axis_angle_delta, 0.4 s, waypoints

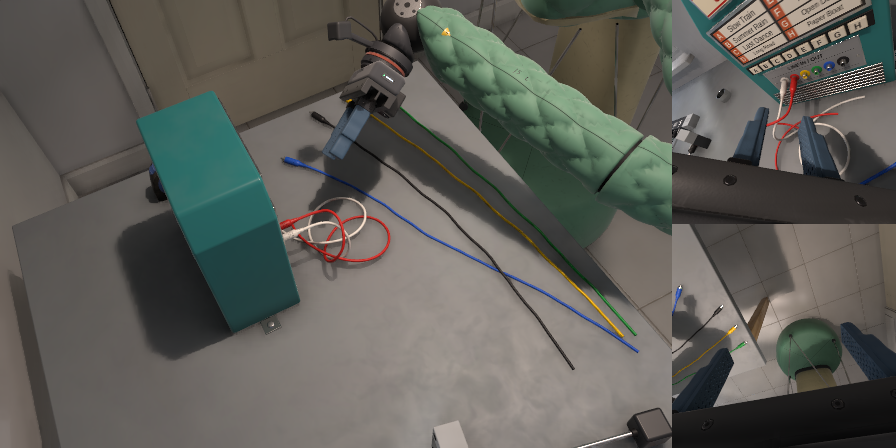R 638 60 294, 0 0 -100, 0 -100 0, 110. L 651 442 138, 74 53 -42, 10 -70 -70, 32. Camera 773 1025 797, -10 -57 -81, -95 30 -9

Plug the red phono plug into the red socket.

right position: 0.0 0.0 0.0; rotation: -0.21 0.78 -0.59 0.1
left position: -1.8 -0.7 1.1; rotation: 0.03 0.55 0.84 0.2
